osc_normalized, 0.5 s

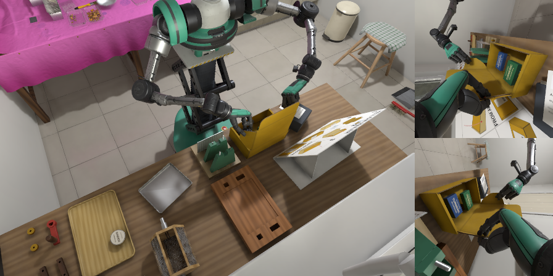R 537 -108 988, 66 13 -74, -20 98 -1, 2, tips 15 35 123, 22 48 124, 6 56 123, -10 43 56, -22 42 51. L 535 146 985, 64 -15 -75, 22 97 0, 2, tips 15 -34 123, 23 -47 125, 6 -56 123, -10 -43 56, -22 -42 51. Base. Camera 969 -570 1883, -46 29 -84, 49 87 3

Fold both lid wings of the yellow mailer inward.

[-0.076, 0.136, -0.028, 0.015, -0.089, -0.528, 1.00, -0.001, 0.007, 0.000, -0.002, -0.014, 0.003, 0.000, -0.006, 0.002, 0.000, 0.000, 0.000, 0.000, 0.000, 0.000, -0.085, -0.135, -0.030, -0.012, -0.079, 0.520, 1.00, 0.003, -0.010, -0.002, -0.004, 0.011, 0.001, 0.000, 0.010, 0.000, 0.000, 0.000, 0.000, 0.000, 0.000, 0.000, 0.000, 0.000, 0.000]
